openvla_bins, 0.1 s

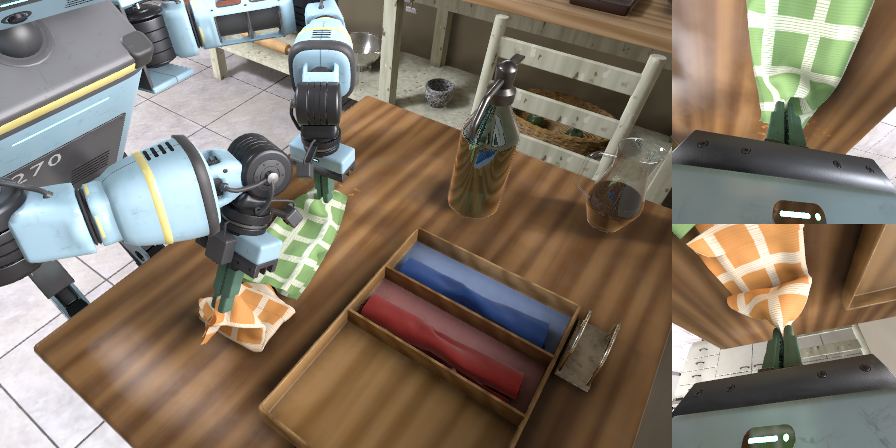R -162 111 713, -30 90 33, 80 42 -42, 3. L -22 -57 967, 3 67 74, -86 -36 36, 2. Base. Camera 1446, 0 -71 -71

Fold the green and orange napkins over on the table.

123 130 126 128 128 128 0 124 130 127 128 128 128 10 130 133 128
